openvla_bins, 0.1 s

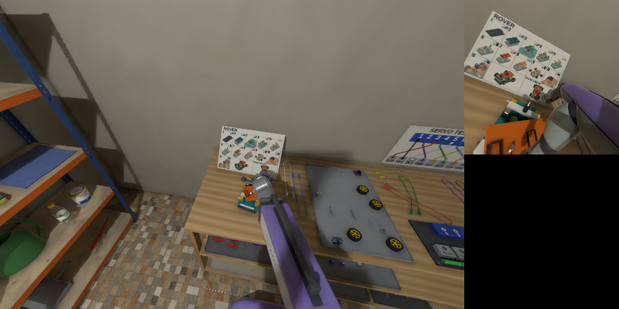R 145 161 945, -10 56 82, 47 -70 54, 93, tips 15 -9 122, 24 102 120, 6 104 123, -8 31 78, -18 33 70. Base. Camera 1680, 0 -76 -65

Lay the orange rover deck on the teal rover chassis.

130 131 129 131 112 117 255 128 128 128 128 128 128 128 128 128 128 128 128 128 128 128 128 128 128
